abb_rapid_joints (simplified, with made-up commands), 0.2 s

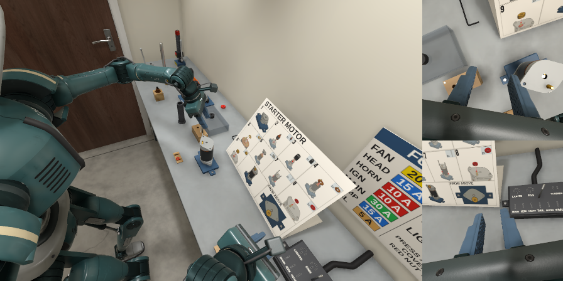R joints 48 76 -46 116 -119 50 29, 533 -330 198, 75 19 -64, 24 -97 -1, 24. L joints 80 39 -74 94 -111 83 21, 569 159 173, 38 -10 -92, -52 -85 -12, 47. Torso joints 412. Base. Camera 352 -404 673, 28 64 -71, 93 -37 3
T_ROB_R: MoveAbsJ [47.6,76.4,-45.6,116.1,-118.6,50.2,28.8], v10, fine, tool0;
T_ROB_R: g_MoveTo 24.0;
T_ROB_L: MoveAbsJ [80.5,38.5,-73.7,94.5,-111.3,83.0,20.9], v10, fine, tool0;
T_ROB_L: g_MoveTo 47.4;
Set_torso [411.9];
Set_base [0.0,0.0,0.0];

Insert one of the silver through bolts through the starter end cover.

T_ROB_L: MoveAbsJ [82.1,37.2,-74.9,83.3,-103.0,88.0,0.5], v300, fine, tool0;
T_ROB_L: g_MoveTo 20.4;
Set_base [0.0,0.2,0.0];
